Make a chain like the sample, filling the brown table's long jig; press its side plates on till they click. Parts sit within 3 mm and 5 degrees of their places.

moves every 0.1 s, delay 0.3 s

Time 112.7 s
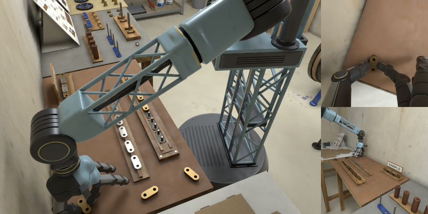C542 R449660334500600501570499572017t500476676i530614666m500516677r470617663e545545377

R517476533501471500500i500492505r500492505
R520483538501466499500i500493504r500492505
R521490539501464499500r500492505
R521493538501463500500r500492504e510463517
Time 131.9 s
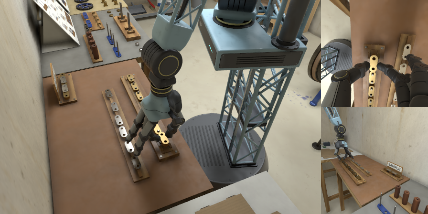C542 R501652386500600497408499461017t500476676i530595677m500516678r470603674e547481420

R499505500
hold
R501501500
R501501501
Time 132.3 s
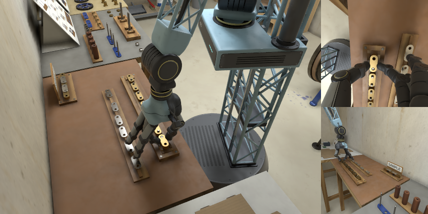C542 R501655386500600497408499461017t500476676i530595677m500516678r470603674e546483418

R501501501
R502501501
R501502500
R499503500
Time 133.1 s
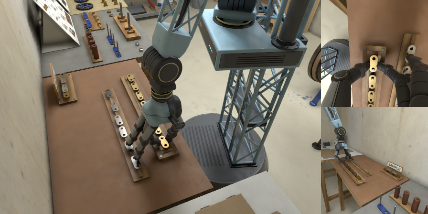C542 R501656386500600497408499461017t500476676i530595677m500516678r470603674e545484417

Rt500504499m500494498r500503498
Rt500500501m500499500r500501500
Rt500499500m500501500
hold
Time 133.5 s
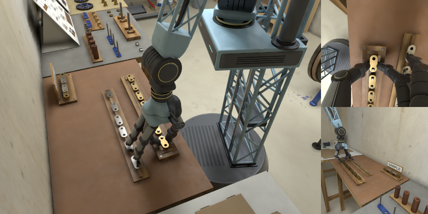C542 R501656386500600497408499461017t500476676i530595677m500516678r470603674e544484417

Rt500499499m500501499
Ri500502499m500502500
Rt500495500i500505497m500506500r500503498
Rt500495500m500505500
Rt500496500i500507496m500504500r500505497
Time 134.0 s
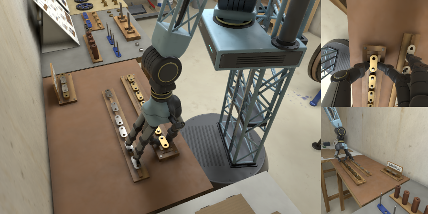C542 R501656386500600497408499461021t500474676i530595677m500518678r470603673e544484417

Rt500499500i500514492m500503500r500512492
R500495500t500502500i500519488m500503500r500512491
R500488500i500518488r500508494
R500482500i500513490r500505496
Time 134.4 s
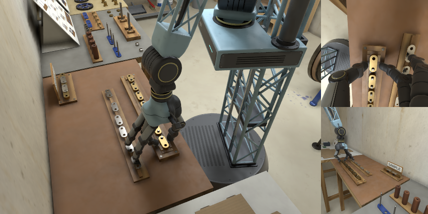C542 R501656386500600497408499461030t500470676i530600674m500523678r470606671e544484417

R500480500i500507494r500505496
R500484501t500501500i500503497r500505496
R500492500i500504497r500505496
Rr500505496
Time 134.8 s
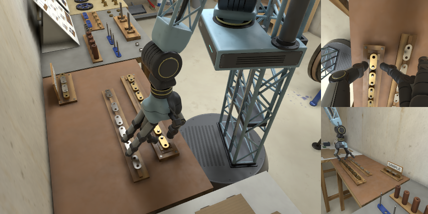C542 R501651386500600497408499461031t500472676i530622660m500525678r470615665e548480421

Rr500505496
Ri500501499r500505495
Rt500497501m500503501
Rt500481506m500519505r500504496
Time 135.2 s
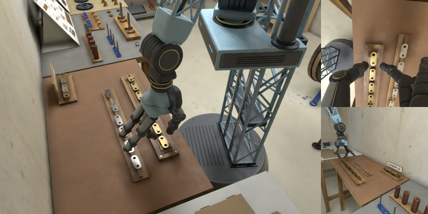C542 R501648386500600497408499461030t500472676i530623658m500526678r470620661e549479422

Rt500458506m500542505
Rt500443500m500555500
Rm500548495
Rr500505496
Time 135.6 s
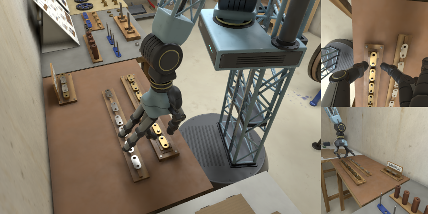C542 R501648386500600497408499461048t500464679i530624657m500535681r470621661e549479422

Rt500483495
hold
Rt500494498r500501499
R499499501t500501499m500496500
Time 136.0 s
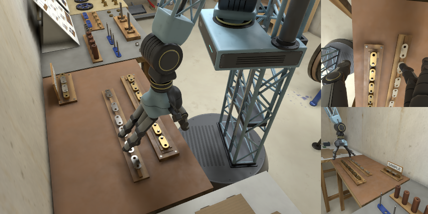C542 R501648386500600497408499461151t500415678i530624657m500588679r470623659e549479422

R497498500t500506499m500493500
R494498500t500509500m500490500
R492498499t500510500m500490500
R490499499t500510500m500489500
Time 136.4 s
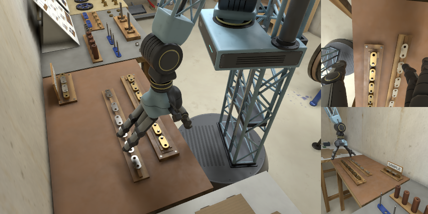C542 R501648386500600497408499461153t500409676i530624657m500590678r470625656e549479422

R488499499t500508500m500489500
R486500498t500507500m500489500
R485500498t500506500m500489500e497505495
R484500498501499501500t500506499m500489500e497506494
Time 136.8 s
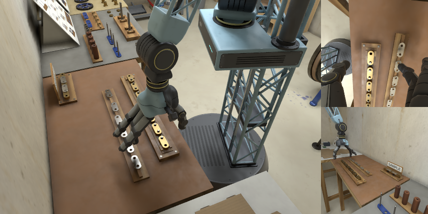C542 R498647386500600497408499461133t500420676i530624657m500576678r470625656e548479422

R483499498t500507499m500489500e495505495
R481500498t500508499m500488500e492505496
R481501498t500509500m500488500e491506496
R482502498t500509500m500488497
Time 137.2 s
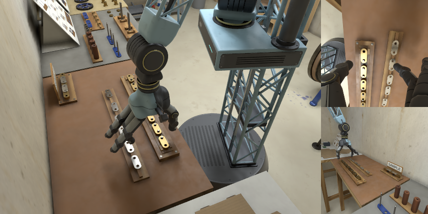C542 R491647385500600498408499461113t500428677i530624657m500563678r470625656e546481420

R482502497500499501500t500509500m500489492
R483503498t500509500m500489488
R485503499t500510500m500490485
R487504499t500510500m500490489
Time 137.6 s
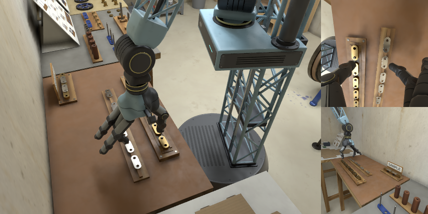C542 R483647384500600498408499460090t500436676i530624657m500549678r470625656e542483418

R489505499501500501500t500510497m500490494
R491506499t500510492m500489498
R494506499t500511487m500494499
R496505500t500511484m500494499
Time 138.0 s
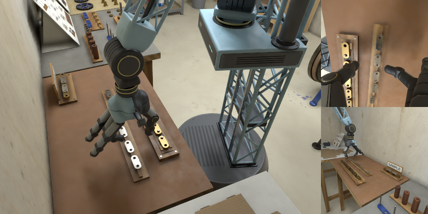C542 R476649383499600499409498459062t500448676i530624657m500533661r470625656e538487416

R498505500t500510488m500496500
R499504500t500509493m500497500
Rt500507498
Rt500506500
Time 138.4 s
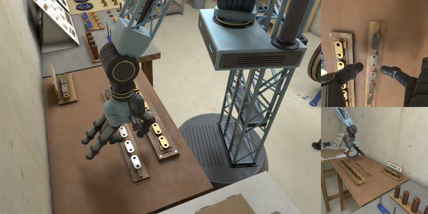C542 R474651383498600500409498459042t500461664i530624657m500526660r470625656e536489415

Rt500505501
Rt500503500m500498499r500499501
R500504500t500501500m500499500
R500512501t500503500
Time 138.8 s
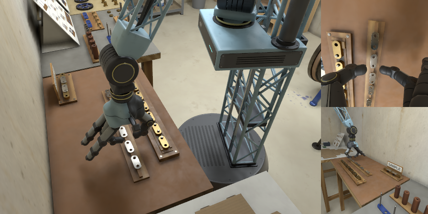C542 R474652383498600500409498459030t500470657i530624657m500523660r470625656e536489414

R500518501499499500500t500505499i500497502m500492497r500498502
R499519501t500501500i500501500m500501500r500500499
R500516501t500501501
R500512500t500500501
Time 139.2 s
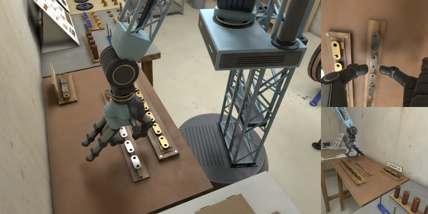C542 R474654383498600500409498459026t500473657i530624657m500522660r470625657e535491413

R500507500m500502501r500505496
Rr500505496
hold
hold
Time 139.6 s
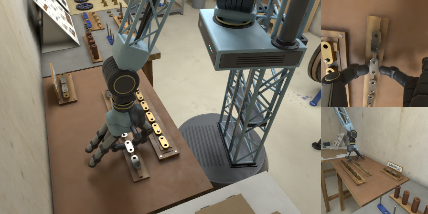C542 R474662383498600499409498458024t500475658i530624657m500522659r470620661e530494411

R500500500t500502500m500498500
Rt500505500m500495500
Rt500505500
Rt500504500m500495500
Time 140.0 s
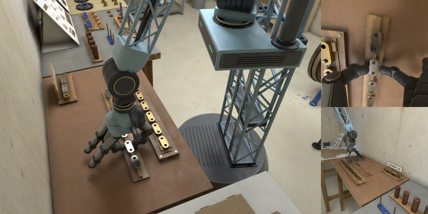C542 R473662383498600499409498458024t500475658i530624657m500522660r470625657e530495411

Rt500504500m500495500
Rt500500499i500499501m500498499r500499501
R500499500i500495504m500497498r500496504
R500492501i500494505r500494505
R500484505t500502499i500493506m500496499r500494505
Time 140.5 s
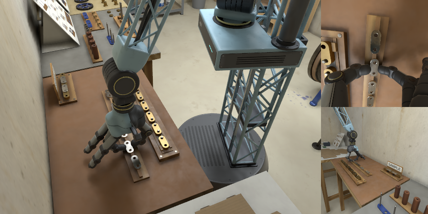C542 R473662383498600499409498458016t500479659i530624657m500518661r470625657e530495411

R500479520i500494505r500495504e507483514
R499479535500501499500i500494505r500495504
R498484547i500494505r500495504
R498491553501501500500i500495503
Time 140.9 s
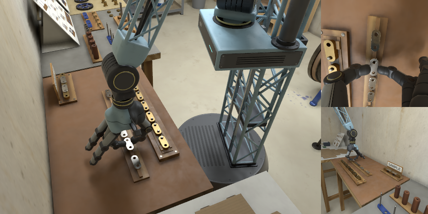C542 R473657386498600499409498458015t500479658i530617663m500517660r470619662e532490415

R498496556i500498501
R498498556501501500500
R497499556t500503499i500499500
R498500556e485491528
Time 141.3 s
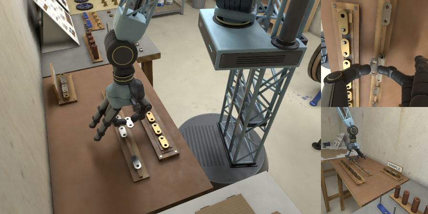C542 R472652408498600499409498460015t500479658i530611668m500517660r470614666e528482427

R499500555500501500500e485492529
R499500555
R498500556
R498500556501501499500
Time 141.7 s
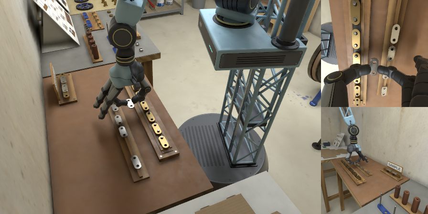C542 R471652428498600499408498460014t500479658i530610668m500517661r470614666e522479437

R497501553
R498502548501501500500
R499505538
R499507525t500502499m500496498
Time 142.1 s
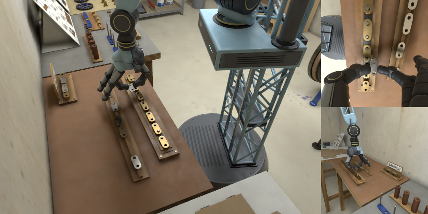C542 R470652452498600499408498462014t500479658i530610668m500517661r470614666e515475452

R500505512
R500502504
hold
hold
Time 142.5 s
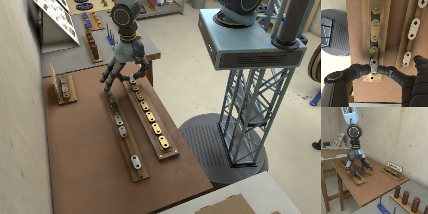C542 R469654466498600499407498462014t500479658i530610668m500517661r470614666e508475463

R500502500500501502500
R501504501499502503500
R501506501
R500506501
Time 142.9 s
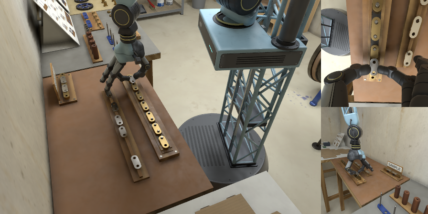C542 R469655467498600500407498462014t500479658i530610668m500517661r470614666e507475464

R500504499
hold
hold
R499502500
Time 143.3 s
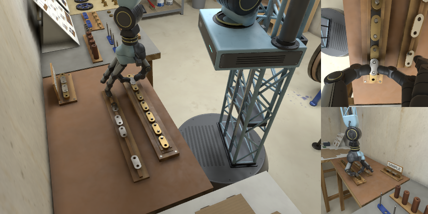C542 R470657467496600499407496464014t500479658i530610668m500517660r470614666e505476466

R500504500
R500507500
R500510500
R500513500
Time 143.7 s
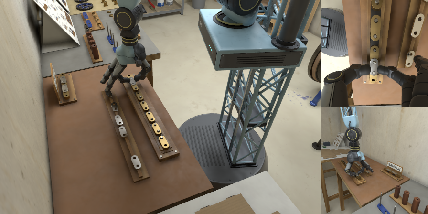C542 R470657467496600499407495464015t500479658i530610668m500517660r470614666e504477467

R500515500
hold
R499512500500500500500
hold
